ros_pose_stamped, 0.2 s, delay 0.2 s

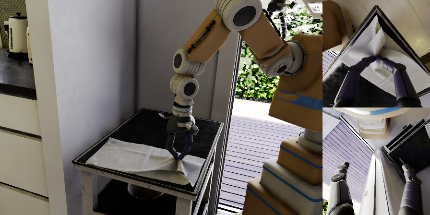R 281 44 1110, 0 0 -100, 0 100 0, 126, tips 0 -74 146, 0 74 147. L 71 585 744, 0 0 -100, -3 100 0, 0, tips 0 7 147, 0 -8 148. Camera -581 973 1182, 85 -41 -34, -42 -91 5
right_pose: {position: {x: 0.2806, y: 0.0442, z: 1.1098}, orientation: {x: -0.001, y: 1.000, z: 0.000, w: 0.000}}
right_gripper: {position: 0.1261}
right_thumb: {thumb_x: 0.0000, thumb_y: -0.0744, thumb_z: 0.1461}
right_index: {index_x: 0.0000, index_y: 0.0736, index_z: 0.1467}
left_pose: {position: {x: 0.0711, y: 0.5851, z: 0.7444}, orientation: {x: 0.013, y: -1.000, z: 0.002, w: 0.001}}
left_gripper: {position: 0.0000}
left_thumb: {thumb_x: 0.0000, thumb_y: 0.0069, thumb_z: 0.1466}
left_index: {index_x: 0.0000, index_y: -0.0077, index_z: 0.1475}

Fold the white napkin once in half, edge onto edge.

right_pose: {position: {x: 0.2806, y: 0.0443, z: 1.1097}, orientation: {x: -0.001, y: 1.000, z: 0.000, w: 0.000}}
left_pose: {position: {x: 0.0753, y: 0.5821, z: 0.7539}, orientation: {x: 0.013, y: -1.000, z: 0.003, w: 0.002}}
left_gripper: {position: 0.0004}
left_thumb: {thumb_x: 0.0000, thumb_y: -0.0067, thumb_z: 0.1400}
left_index: {index_x: 0.0000, index_y: 0.0128, index_z: 0.1377}
